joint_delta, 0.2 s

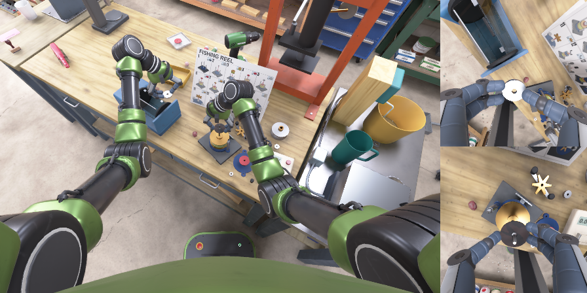R joints -17 20 88 34 -89 121, 573 -9 1060, 0 -3 -100, -15 -99 3, 38, tips 0 -28 145, 12 28 146, -12 27 146. L joints 5 36 75 39 -98 114, 686 201 1139, 0 0 -100, 31 -95 0, 24, tips 0 21 128, 12 -20 131, -12 -21 130. Torso joints 816. Base. Camera 99 -1 1802, 46 -1 -89, -2 -100 0

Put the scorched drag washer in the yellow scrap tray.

R507506576500434550485t500514497i500489498m500490497 L500500500500500500485t500492496i500506497m500506497 B500500500
